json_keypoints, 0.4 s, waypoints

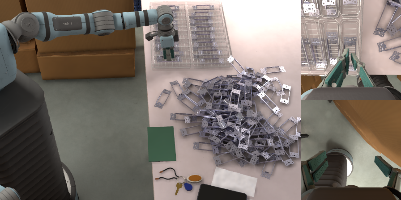R 454 -212 -9, 0 0 -100, 0 -100 0, 120. L 293 697 57, 3 11 -99, 68 -73 -6, 9. Camera 1237 -452 1420, -45 50 -74, 74 67 -1
{"right": {"points": [453.9, -211.7, 110.8, 453.9, -141.7, -9.2, 453.9, -281.7, -9.2]}, "left": {"points": [289.0, 683.9, 176.0, 302.5, 686.2, 55.9, 282.8, 707.5, 57.6]}}

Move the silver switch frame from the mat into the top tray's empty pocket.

{"right": {"points": [454.0, -211.9, 110.7, 453.9, -141.9, -9.3, 453.9, -281.9, -9.3]}, "left": {"points": [289.7, 684.0, 159.5, 303.1, 686.6, 39.4, 283.4, 708.0, 41.2]}}
